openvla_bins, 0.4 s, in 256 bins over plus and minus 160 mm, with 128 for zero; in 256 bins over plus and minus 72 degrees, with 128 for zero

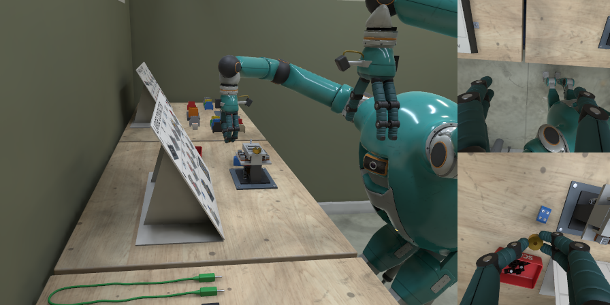R -3 -54 1242, -2 94 33, 37 31 -87, 16, tips 0 -16 145, 12 16 146, -12 17 146. L 279 -60 734, -3 95 32, -15 -32 94, 126, tips 0 75 145, 12 -74 147, -12 -74 147. Base. Camera 443, 3 -95 -32

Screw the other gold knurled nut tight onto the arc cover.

149 107 98 130 53 102 2 128 128 128 128 128 128 128 128 128 128 128 128 128 128 128 255 128 128 128 128 128 128 128 128 128 128 128 128
